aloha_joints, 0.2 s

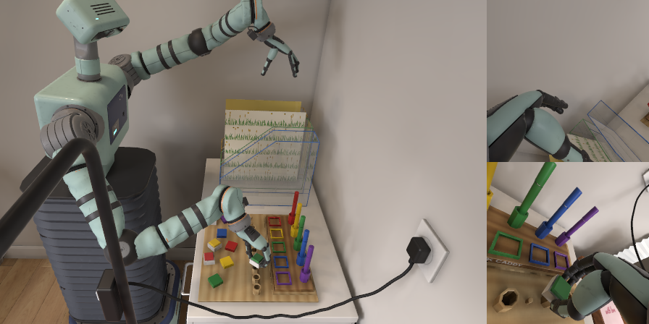R joints 29 35 -18 98 40 -109 97, 538 -333 61, 4 -4 -100, 78 -63 5, 28, tips 13 19 104, 20 59 106, 6 59 105. L joints 113 31 -55 59 106 -117 87, 601 36 489, 0 0 -100, -100 0 0, 81, tips 13 10 103, 18 -89 104, 3 -90 105. Torso joints 273. Camera 444 -965 799, 5 84 -54, 100 -3 5
[1.967, 0.548, -0.955, 1.022, 1.849, -2.044, 1.514, 1.00, 0.013, 0.010, 0.103, 0.018, -0.089, 0.104, 0.003, -0.090, 0.105, 0.501, 0.618, -0.313, 1.715, 0.706, -1.901, 1.697, 0.34, 0.013, 0.019, 0.104, 0.020, 0.059, 0.106, 0.006, 0.059, 0.105, 0.273]

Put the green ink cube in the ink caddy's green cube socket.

[1.967, 0.548, -0.955, 1.021, 1.849, -2.044, 1.514, 1.00, 0.013, 0.010, 0.103, 0.018, -0.089, 0.104, 0.003, -0.090, 0.105, 0.553, 0.678, -0.384, 1.666, 0.745, -1.660, 1.447, 0.16, 0.013, 0.030, 0.102, 0.019, 0.054, 0.105, 0.005, 0.053, 0.103, 0.273]
